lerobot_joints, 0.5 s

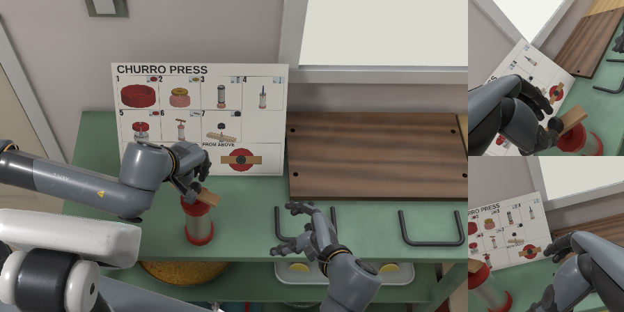R joints -8 75 -39 129 4 -12 110, 443 -147 202, 6 76 -65, 100 -9 -1, 88, tips 17 -5 123, 28 99 125, 6 99 125, -13 40 66. L joints 53 62 -75 137 28 -74 81, 466 60 249, -1 0 -100, -98 22 1, 25, tips 17 -26 123, 25 -68 125, 6 -68 124, -13 -40 67. Torso joints 780. Base. Camera -59 -193 1223, 52 17 -84, 31 -95 0
{"right_j1.pos": -7.8, "right_j2.pos": 75.2, "right_j3.pos": -38.7, "right_j4.pos": 128.7, "right_j5.pos": 3.9, "right_j6.pos": -12.5, "right_j7.pos": 110.2, "right_grip.pos": 92, "right_thumb_x.pos": 16.7, "right_thumb_y.pos": -5.4, "right_thumb_z.pos": 123.4, "right_index_x.pos": 28.4, "right_index_y.pos": 99.1, "right_index_z.pos": 124.7, "right_middle_x.pos": 5.6, "right_middle_y.pos": 99.0, "right_middle_z.pos": 124.5, "right_ring_x.pos": -13.1, "right_ring_y.pos": 40.3, "right_ring_z.pos": 66.3, "left_j1.pos": 52.7, "left_j2.pos": 62.3, "left_j3.pos": -74.6, "left_j4.pos": 137.2, "left_j5.pos": 28.3, "left_j6.pos": -74.4, "left_j7.pos": 81.2, "left_grip.pos": 26, "left_thumb_x.pos": 16.6, "left_thumb_y.pos": -26.0, "left_thumb_z.pos": 123.1, "left_index_x.pos": 25.4, "left_index_y.pos": -67.7, "left_index_z.pos": 124.9, "left_middle_x.pos": 5.6, "left_middle_y.pos": -67.9, "left_middle_z.pos": 124.1, "left_ring_x.pos": -13.1, "left_ring_y.pos": -40.2, "left_ring_z.pos": 66.5, "t1.pos": 780.4, "forward.pos": 0.0, "left.pos": 0.0, "turn_left.pos": 0.0}

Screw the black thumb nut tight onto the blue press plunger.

{"right_j1.pos": -7.7, "right_j2.pos": 75.0, "right_j3.pos": -38.8, "right_j4.pos": 128.7, "right_j5.pos": 3.8, "right_j6.pos": -12.5, "right_j7.pos": 110.1, "right_grip.pos": 92, "right_thumb_x.pos": 16.3, "right_thumb_y.pos": -5.6, "right_thumb_z.pos": 123.1, "right_index_x.pos": 28.4, "right_index_y.pos": 99.0, "right_index_z.pos": 124.7, "right_middle_x.pos": 5.6, "right_middle_y.pos": 98.7, "right_middle_z.pos": 124.9, "right_ring_x.pos": -13.4, "right_ring_y.pos": 40.5, "right_ring_z.pos": 65.5, "left_j1.pos": 54.6, "left_j2.pos": 50.5, "left_j3.pos": -75.8, "left_j4.pos": 133.4, "left_j5.pos": 27.6, "left_j6.pos": -99.2, "left_j7.pos": 106.4, "left_grip.pos": 26, "left_thumb_x.pos": 16.7, "left_thumb_y.pos": -25.8, "left_thumb_z.pos": 123.1, "left_index_x.pos": 25.2, "left_index_y.pos": -67.6, "left_index_z.pos": 124.9, "left_middle_x.pos": 5.6, "left_middle_y.pos": -67.5, "left_middle_z.pos": 123.9, "left_ring_x.pos": -13.3, "left_ring_y.pos": -40.2, "left_ring_z.pos": 65.8, "t1.pos": 781.4, "forward.pos": 0.0, "left.pos": 0.0, "turn_left.pos": 0.0}
